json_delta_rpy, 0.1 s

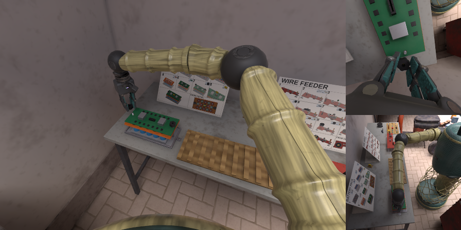R 707 369 139, 0 0 -100, -73 68 0, 27. Base. Camera 131 18 667, 71 15 -69, 21 -98 0

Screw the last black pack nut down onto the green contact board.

{"arm": {"position": {"x": 1.4, "y": -1.0, "z": 0.3}, "grip": 0.09}}
